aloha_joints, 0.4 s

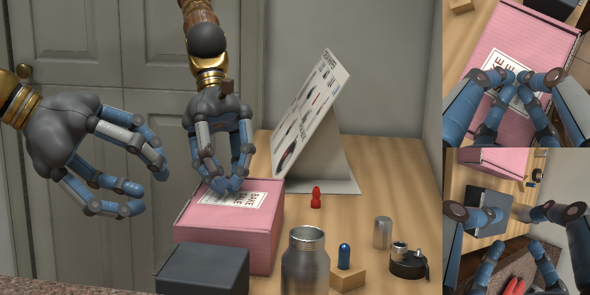R joints 87 65 -120 128 15 -39 93, 642 -262 193, 76 30 -58, 64 -51 57, 60, tips 0 -40 179, 40 0 179, 0 40 179, -40 0 179. L joints 36 74 -113 97 65 -36 143, 707 -24 108, 27 -51 -82, -36 -84 40, 11, tips 0 15 179, 16 0 179, 0 -15 179, -16 0 179. Torso joints 455. Base. Camera 934 -1014 494, -22 93 -30, 97 23 0
[0.629, 1.291, -1.967, 1.693, 1.130, -0.625, 2.503, 0.05, 0.000, 0.015, 0.179, 0.016, 0.000, 0.179, 0.000, -0.015, 0.179, -0.016, 0.000, 0.179, 1.520, 1.138, -2.096, 2.236, 0.260, -0.689, 1.615, 0.31, 0.000, -0.040, 0.179, 0.040, 0.000, 0.179, 0.000, 0.040, 0.179, -0.040, 0.000, 0.179, 0.455, 0.000, 0.000, 0.000]

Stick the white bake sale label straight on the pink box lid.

[0.626, 1.268, -1.975, 1.671, 1.123, -0.614, 2.489, 0.05, 0.000, 0.015, 0.179, 0.015, 0.000, 0.179, 0.000, -0.015, 0.179, -0.015, 0.000, 0.179, 1.518, 1.137, -2.095, 2.232, 0.262, -0.688, 1.615, 0.31, 0.000, -0.040, 0.179, 0.040, 0.000, 0.179, 0.000, 0.040, 0.179, -0.039, 0.000, 0.179, 0.455, 0.000, 0.000, 0.000]
